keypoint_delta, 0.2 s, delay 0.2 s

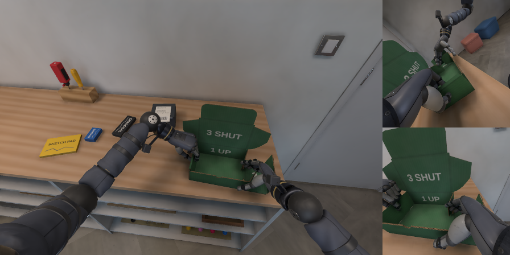R 190 566 324, -62 73 29, 35 -8 93, 86, tips 15 -4 124, 24 98 126, 3 96 125, -13 98 121, -28 99 105. L 5 570 398, 28 96 -5, -93 29 23, 0, tips 16 -41 120, 16 -61 124, 6 -46 62, -10 -43 56, -22 -42 51. Base. Camera 622, 0 70 71, 100 0 0

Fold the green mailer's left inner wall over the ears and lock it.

R501502503499500496502500505t500499500i495502496m502506500r500500500l500500500 L501502503500500500500500500t502488496i503521492m500501500r500500500l500500500 B500500500
